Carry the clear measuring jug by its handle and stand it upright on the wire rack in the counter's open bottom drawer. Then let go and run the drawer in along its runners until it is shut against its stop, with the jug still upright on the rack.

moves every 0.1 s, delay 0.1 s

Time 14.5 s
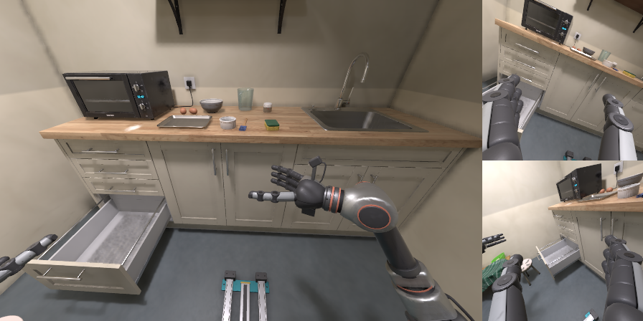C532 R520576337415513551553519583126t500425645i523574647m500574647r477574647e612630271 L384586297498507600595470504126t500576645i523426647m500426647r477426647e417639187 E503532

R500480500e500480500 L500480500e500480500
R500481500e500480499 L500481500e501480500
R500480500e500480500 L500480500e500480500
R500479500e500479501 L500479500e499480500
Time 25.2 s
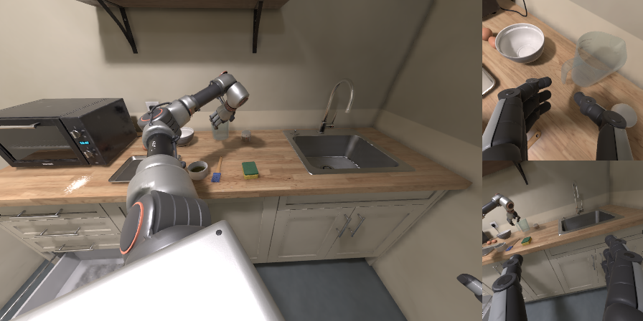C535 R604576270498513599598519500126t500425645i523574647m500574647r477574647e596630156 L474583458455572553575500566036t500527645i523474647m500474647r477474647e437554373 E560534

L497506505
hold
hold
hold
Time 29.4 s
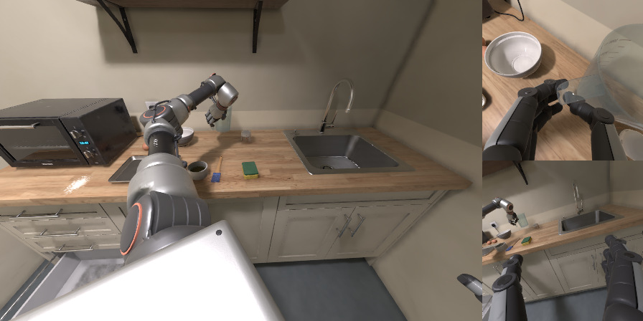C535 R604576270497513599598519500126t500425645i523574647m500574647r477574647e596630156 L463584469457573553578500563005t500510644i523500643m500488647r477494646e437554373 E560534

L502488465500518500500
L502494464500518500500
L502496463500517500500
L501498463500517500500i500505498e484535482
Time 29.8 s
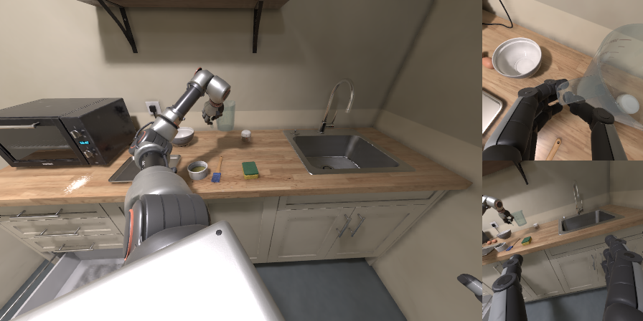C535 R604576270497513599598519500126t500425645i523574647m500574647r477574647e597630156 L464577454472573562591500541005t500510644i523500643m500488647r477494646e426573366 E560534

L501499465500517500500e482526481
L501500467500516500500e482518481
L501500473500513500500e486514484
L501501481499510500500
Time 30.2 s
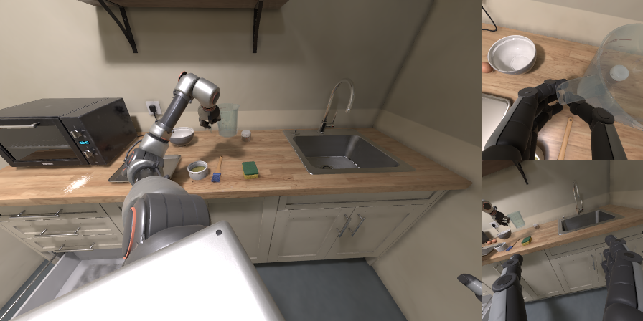C535 R604576270497513599598519500126t500425645i523574647m500574647r477574647e597630156 L465576439488572568599500517005t500510644i523499644m500488647r477494646e419585359 E560534

L501501489499506500500
L501500495
Lt500476486m500522489r500516491
L500500500500500499500
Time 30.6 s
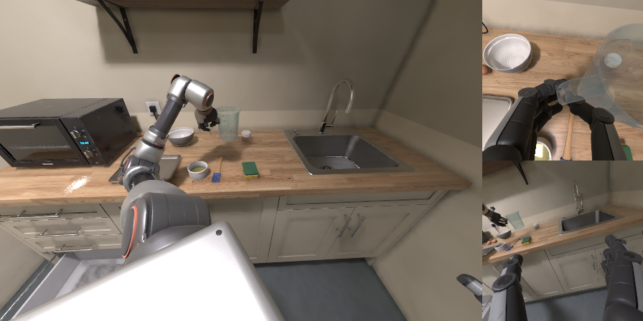C535 R604577270497513599598519500126t500425645i523574647m500574647r477574647e597630156 L465577433495573568600501507005t500510644i523499644m500488647r477495646e416588356 E560534

hold
hold
B500500502
B499499508
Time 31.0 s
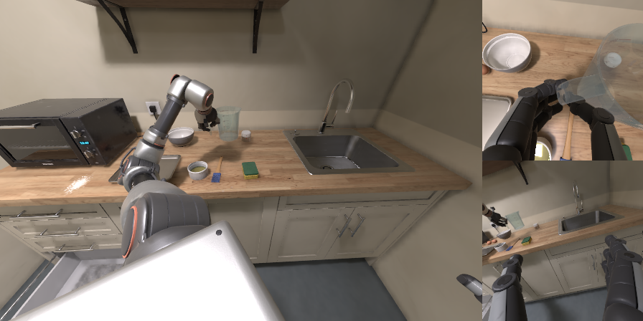C535 R604577270497513599598519500126t500425645i523574647m500574647r477574647e597630156 L465577434495573568600500507004t500510644i523499644m500488647r477495645e417588356 E560534

B499499517
B499498526
B499497535
B498496542
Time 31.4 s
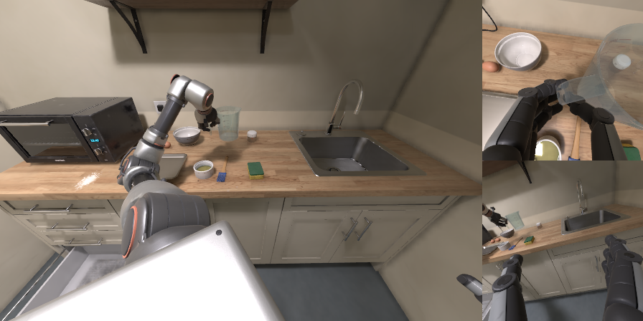C535 R604577270497513599598519500126t500425645i523574647m500574647r477574647e596630156 L465577434495573568600500507004t500510644i523499644m500488647r477495645e416588356 E560534

B498496550
L499499499 B497496557
B496496563
B496495568
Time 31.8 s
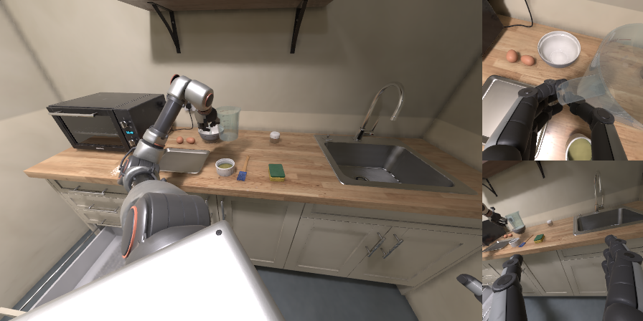C535 R604577270497513599598519500126t500425645i523574647m500574647r477574647e596630156 L465577434495573568600500507005t500510644i523499644m500488647r477495645e416588356 E560534

B496495572
B495495576
B494495579
Lt500476487i500505498m500523489r500517491 B494494581
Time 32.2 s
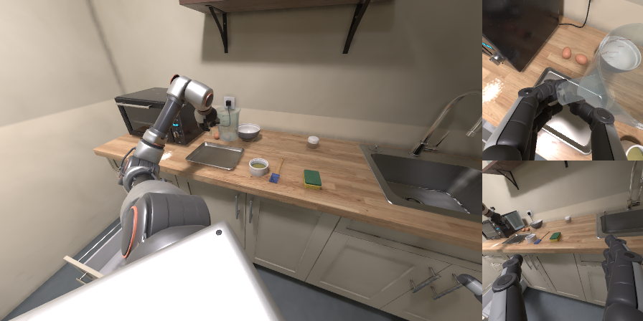C535 R604577270497513599598519500126t500425645i523574647m500574647r477574647e596630156 L465577433495573568600500507004t500510644i523499644m500488647r477495645e416588356 E560534

B494495581
B493496580
B493496579
B493497577
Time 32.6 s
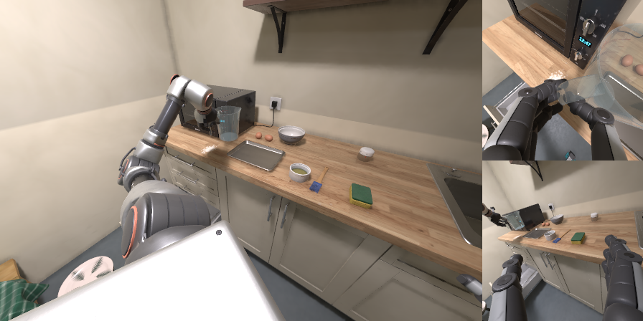C535 R604577270497513599598519500126t500425645i523574647m500574647r477574647e596630156 L465577433495573568600500507005t500510644i523499644m500488647r477495645e416588356 E560534

B494498574
B494498569
B494498564
B495499558
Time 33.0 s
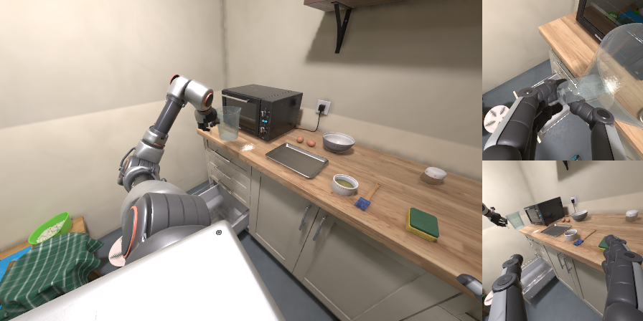C535 R604577270497513599598519500126t500425645i523574647m500574647r477574647e597630156 L465577433495573568600500507005t500510644i523499644m500488647r477495645e417588355 E560534

B495500552
B496499545
B497499537
B498500528
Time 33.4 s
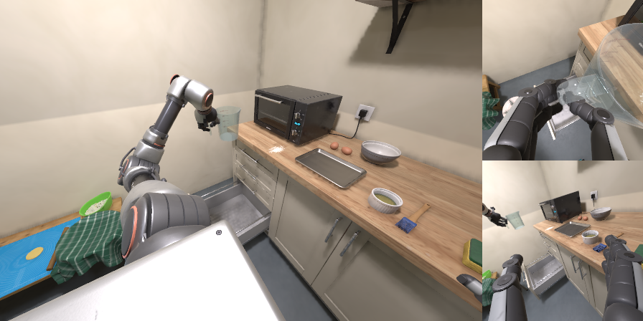C535 R604577270497513599598519500126t500425645i523574647m500574647r477574647e597630156 L465577433495573568600500507005t500510644i523499644m500488647r477495645e417588355 E560534

B498500519
Lt500477487i500504498m500524488r500517490 B499500511
hold
hold
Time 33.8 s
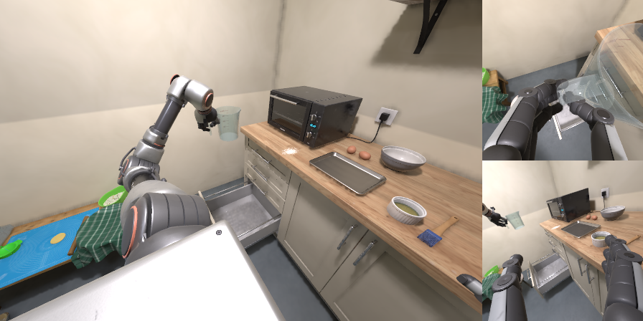C535 R604577270497513599598519500126t500425645i523574647m500574647r477574647e597630156 L465577433495573568600500507005t500510644i523499644m500488647r477495645e417588355 E560534

hold
hold
hold
hold
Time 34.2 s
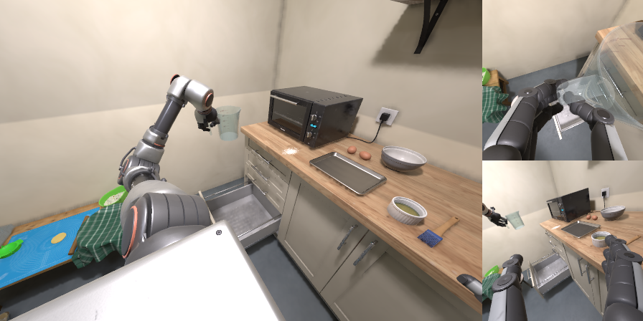C535 R604577270497513599598519500126t500425645i523574647m500574647r477574647e596630156 L465577433495573568600500507005t500510644i523499644m500488647r477495645e416588356 E560534

R500502500 L500501500
R500505500e500505500 L500505500e500505500
R500509500e501510500 L500509499e500510500
R500513500e501514501 L500513499e500514501
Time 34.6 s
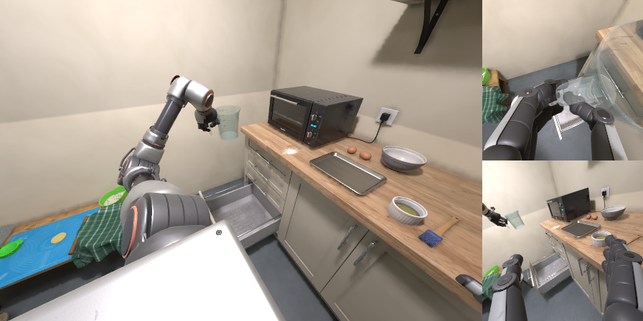C535 R604577270498513599598519500126t500425645i523574647m500574647r477574647e596630156 L465577434495573568600500507005t500510644i523500644m500488647r477496645e416588356 E560534

R500516500e500517500 L500515500e501517501
R500520499e499519499 L500519500e500520500
R500524499e498522498 L500523500e499522499
R500526500e497524498 L500526500e499524498
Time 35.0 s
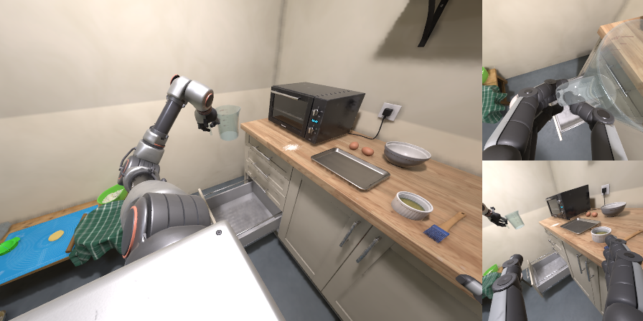C535 R604577270497513599598519500126t500425645i523574647m500574647r477574647e596630156 L465577433495573568600500507005t500510644i523500644m500488647r477496645e416588355 E560534

R500523500e499522499 L500523500e500523499
R500521500e500521500 L500521499t500477488m500525487e500522500
R500521500e500521500 L500520499e500521500
R500521500e500521500 L500520499e500521500
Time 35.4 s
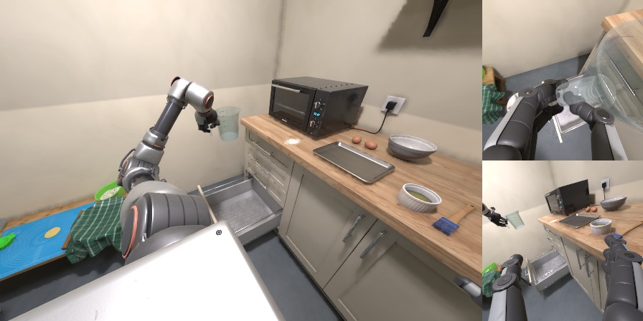C535 R604578270497513599598519500126t500425645i523574647m500574647r477574647e595631155 L465579433495573568600500507005t500510644i523500644m500488647r477496645e416589355 E560534

R500521500e500521500 L500520500e501521501
R501521500e500521500 L500520500e501521500
R501520500e500520500 L500519500e500520500
R500519499e501519500 L500518500e500519500
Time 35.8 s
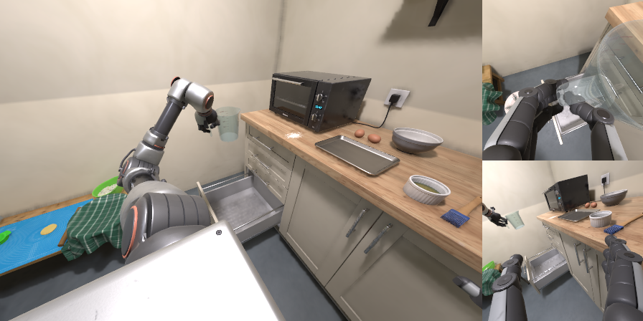C535 R604578270497513599598519500126t500425645i523574647m500574647r477574647e595631155 L465579434495573568600500507005t500510644i523500644m500488647r477496645e416589355 E560534

R500520499e500520500 L500520499e500520500
R500520500e500520500 L500520499e500521500
R500519500e501520501 L500519500e501520501
R500521500e500521500 L500520500e501521501
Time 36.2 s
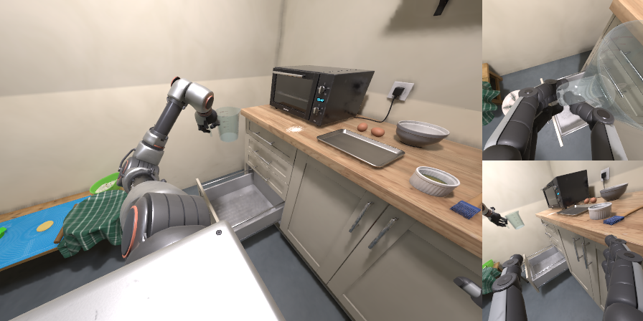C535 R604578270497513599598519500126t500425645i523574647m500574647r477574647e595631155 L465579433495573568600500507005t500510644i523500644m500488647r477496645e416589355 E560534

R500521500e500521500 L500520500e500521500
R500521500e500521500 L500521500e500521500
R500520500e501520501 L500520500e500521501
R500520500e501521500 L500520499e501521500
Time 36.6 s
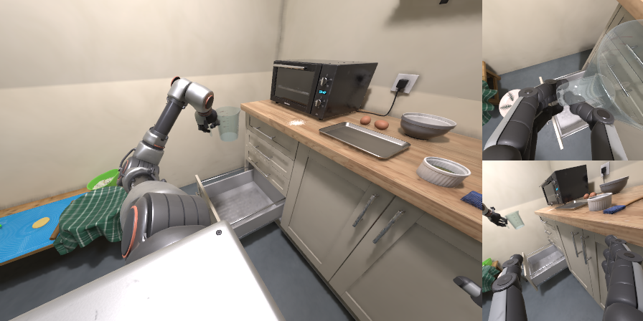C535 R604578270498513599598519500126t500425645i523574647m500574647r477574647e595631155 L465579434495573568600500507005t500510644i523500644m500488647r477496645e416589355 E560534

R500521500e500521500 L500520499i500502499m500525486e500521500
R500521499e499521500 L500520500e500521500
R500521500e500521500 L500520500e501521500
R500520500e501520500 L500520500e501521501
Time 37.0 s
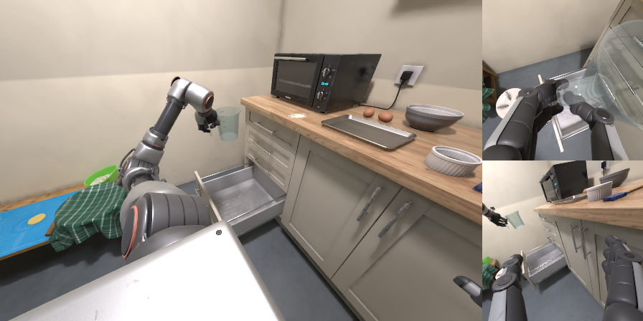C535 R604578270498513599598519500126t500425645i523574647m500574647r477574647e595631155 L465578434495573568600500507005t500510644i523500644m500488647r477496645e416589355 E560534

R500520500e501521500 L500520500e500521500
R500520500e500521500 L500520499e500521500
R500521500e499521500 L500521499e500521500
R500521500e499521500 L500520500e500521500
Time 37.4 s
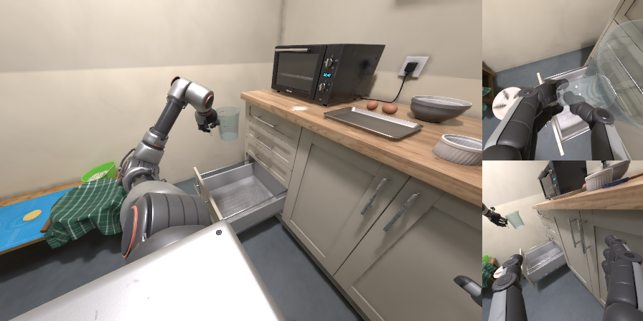C535 R604578270498513599598519500126t500425645i523574647m500574647r477574647e596630156 L465578433495573568600500507005t500510644i523500644m500488646r477496645e416589355 E560534

R500520500e500520500 L500519500e500520500
R500519500e501519500 L500519500e500519501
R500517499e502519501 L500517500e501519501
R500514499e504517503 L500513500e502517503
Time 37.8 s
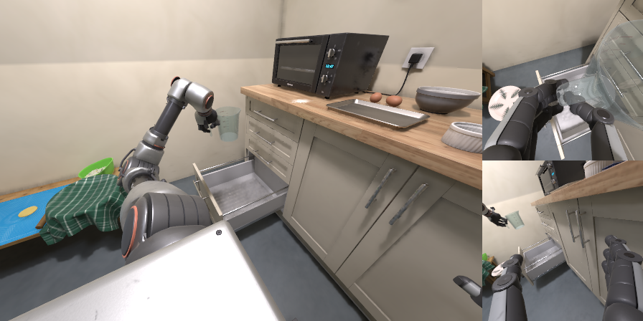C535 R604578270498513599598519500126t500425645i523574647m500574647r477574647e595631156 L465578434495573568600500507005t500510644i523500644m500488646r477496645e416589355 E560534

R500509500e503512502 L500508499e501512502
R500505500e501506501 L500505499e500506500
hold
hold
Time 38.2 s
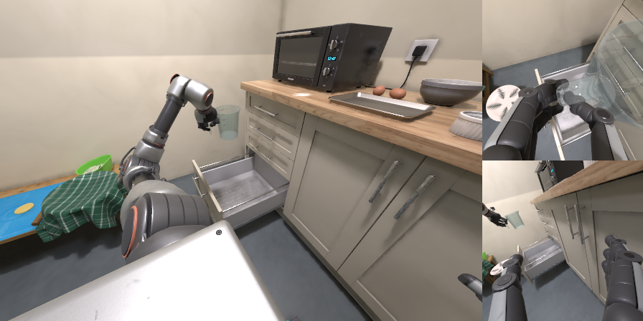C535 R604576270498513599598519500126t500425645i523574647m500574647r477574647e597630156 L465576433495573568600500507005t500510644i523500644m500488646r477496645e416588356 E560534

Lt500477488m500526485r500515492
L500500500
hold
L501502501
L503509503
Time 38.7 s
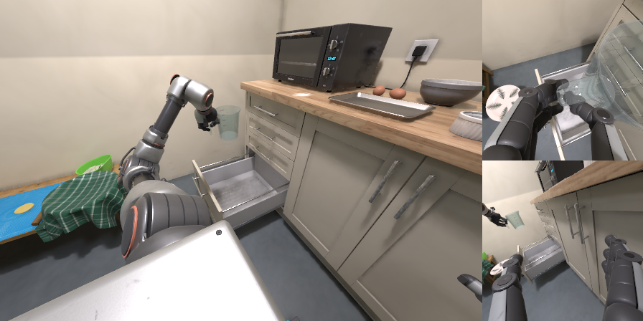C535 R604576270497513599598519500126t500425645i523574647m500574647r477574647e597630156 L465577434495573568600500507004t500510644i523500644m500488646r477496645e416588356 E560534

L506518506499500500500
L509528509499501500500
L512536511499501500500
L514543513499501500500
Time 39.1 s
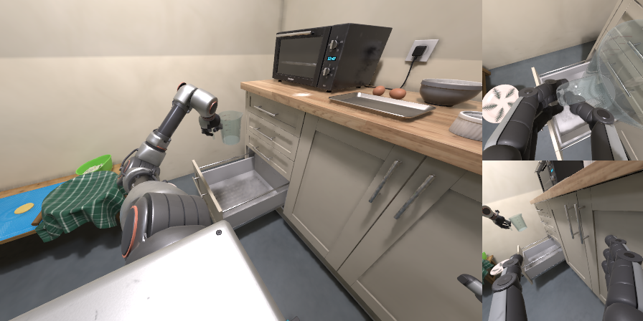C535 R604576270498513599598519500126t500425645i523574647m500574647r477574647e597630156 L468586437495574567600501506005t500510644i523500644m500488646r477496645e416589355 E560534

L516546514498502500500
L516547515
L515546515499501499500
L515547514499501499500
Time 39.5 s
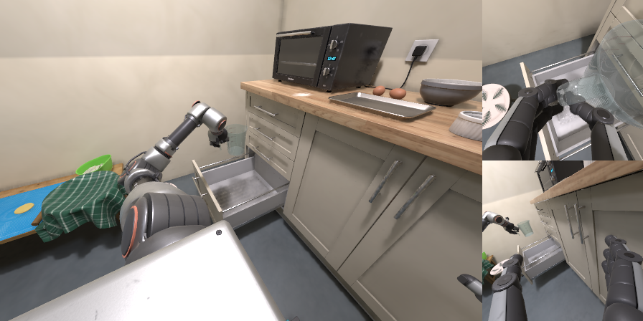C535 R604576270498513599598519500126t500425645i523574647m500574647r477574647e597630156 L475607443495576565600502505005t500510644i523500644m500488646r477496645e417592355 E560534

L515547513498502500500
L514547513
L512548512499501499500
L511549510499501499500
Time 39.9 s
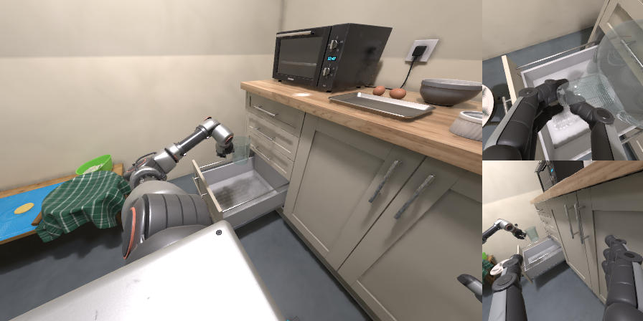C535 R604576270498513599598519500126t500425645i523574647m500574647r477574647e597630156 L481628449496577563600503503005t500510644i523500644m500488646r477496645e420592357 E560534

L510549509
L509549508500501499500e514514503
L508550507499501499500e516519501
L506551505i500501500e516522499
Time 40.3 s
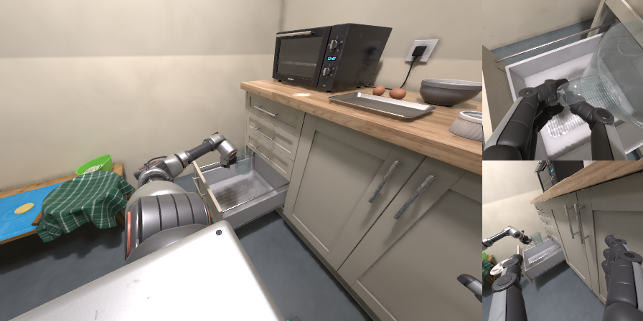C535 R604577270498513599598519500126t500425645i523574647m500574647r477574647e597630156 L485650453496578562600503502005t500510644i523500644m500488646r477496645e426595359 E560534

L504552502e516525496
L502551501e516526494
L501551500e517526494
L500551500e518526493
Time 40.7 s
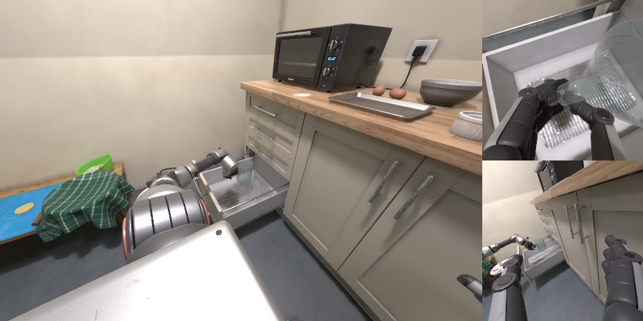C535 R604577270498513599598519500126t500425645i523574647m500574647r477574647e596630156 L486672454497579562600503502005t500510644i523500644m500488646r477496645e433606358 E560534

L500549499e519524493
L501544499e520521494
L501536500e519516496
L500525500e514511497
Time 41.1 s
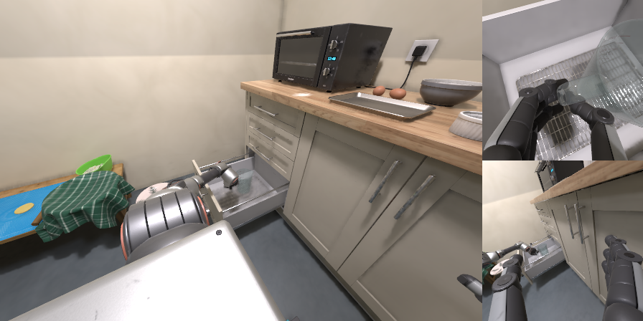C535 R604577270498513599598519500126t500425645i523574647m500574647r477574647e597630156 L486693454497579562600503502005t500511644i523500644m500488646r477496645e441616355 E560534

L500517500e509507498
L500512499i500502499m500527485r500514493e506505499
L500509499500500500500e505504499
hold
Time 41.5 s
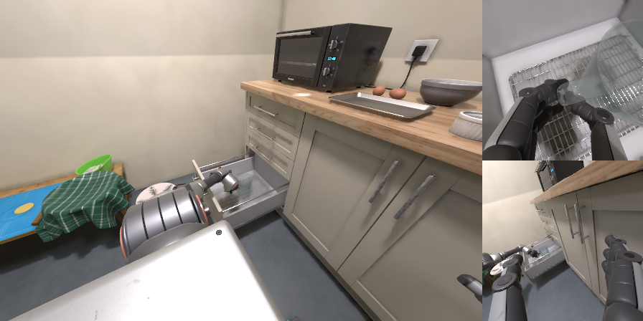C535 R604577270498513599598519500126t500425645i523574647m500574647r477574647e596630156 L486701454497579562600503502005t500511644i523500644m500488646r477496645e446619354 E560534

hold
L500500500
hold
Lt500486494i500501500m500517492r500508496
Lt500498499i500501500m500503499r500501499
Lt500501500i500499500m500499500r500499500
Lt500502500i500498500m500499500r500498500
Lt500502500i500497500m500499500r500497501
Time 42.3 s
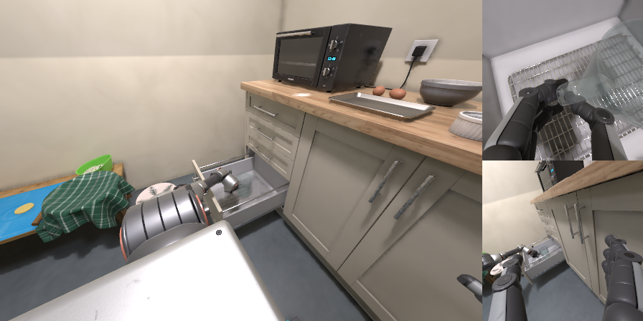C535 R604577270497513599598519500126t500425645i523574647m500574647r477574647e596630156 L486701454497578562600503502007t500512645i523499645m500487647r477496645e447620354 E560534

Lt500502500i500497500m500498500r500497501
Lt500508500i500488501m500493500r500490501
Lt500514500i500482502m500489500r500485501
Lt500511500i500483502m500491500r500486501
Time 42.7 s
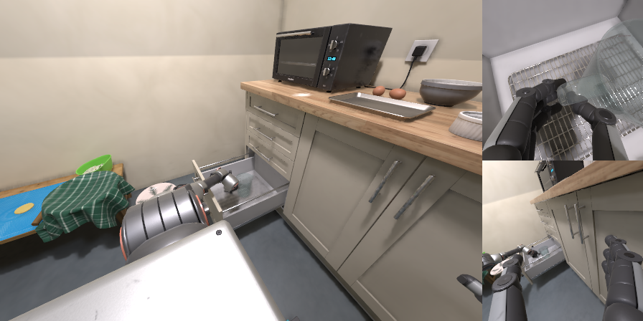C535 R604577270497513599598519500126t500425645i523574647m500574647r477574647e596630156 L486701454497578562600503502013t500515645i523495645m500484647r477492645e447620354 E560534

Lt500506500i500488501m500496500r500490501
hold
hold
L500498498
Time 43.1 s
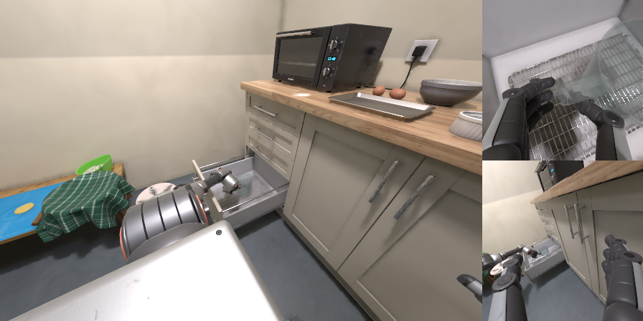C535 R604577270497513599598519500126t500425645i523574647m500574647r477574647e596630156 L486701454497578562600503502031t500524645i523479646m500476647r477479646e447620354 E560534

L500492494i500499500r500499500
L501484488
L501476481
L500468476
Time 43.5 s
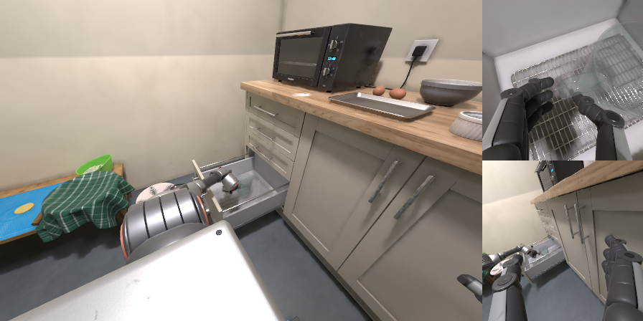C535 R604577270497513599598519500126t500425645i523574647m500574647r477574647e596630156 L486697451497578562600503502030t500525645i523477646m500477647r477478647e442619353 E560534

L497461473e464482494
L492457472e463478493
L487455474e463474493
L484455476e465473492
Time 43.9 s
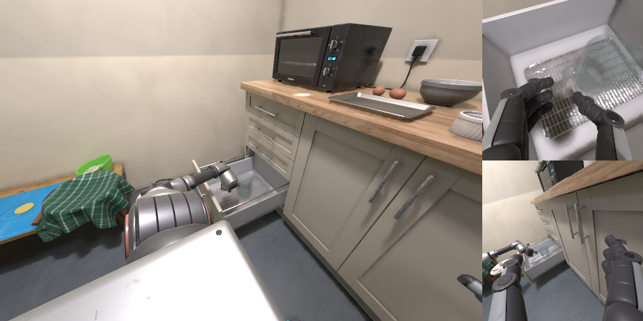C535 R604577270497513599598519500126t500425645i523574647m500574647r477574647e596630156 L485681440497578562600503502030t500525645i523477647m500477647r477477647e427611350 E560534

L483456476e468476489
L481456475500501501500e469480483
L479459472500503501500e469486475
L477465469501505500500e467492465
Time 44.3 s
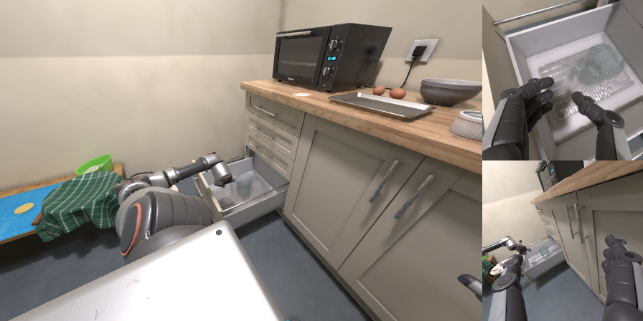C535 R604576270497513599598519500126t500425645i523574647m500574647r477574647e596630156 L477662429497578562600503501030t500525645i523477647m500477647r477477647e412601345 E560534

L473472464502508499500e469507449
L470480460503511499500e473521431
L469488458504513499500e480526420
L468498457504515499500e487523415
